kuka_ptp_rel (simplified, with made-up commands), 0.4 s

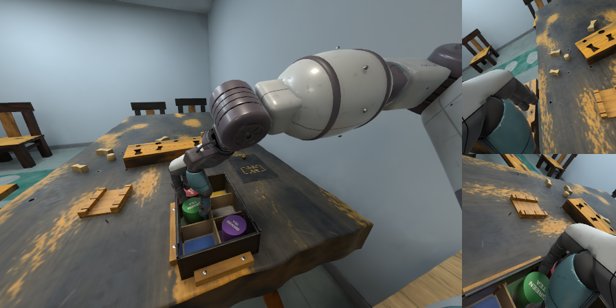R joints -8 120 60 141 82 -61 64, 541 -141 1058, 0 0 -100, 94 34 0, 32, tips 21 23 153, 21 94 155, 9 55 79. L joints 150 58 -74 111 87 -99 53, 649 250 1286, 0 0 -100, -100 0 0, 119, tips 21 14 152, 30 -130 154, 6 -130 154. Torso joints 340. Base. Head -34 24. Camera 240 -52 1324, 76 -51 -41, -56 -83 0

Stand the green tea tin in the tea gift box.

R: PTP_REL {A1 -0.75, A2 0.04, A3 -0.79, A4 0.48, A5 -1.75, A6 0.54, A7 0.91}
R: GRIP(16.1)
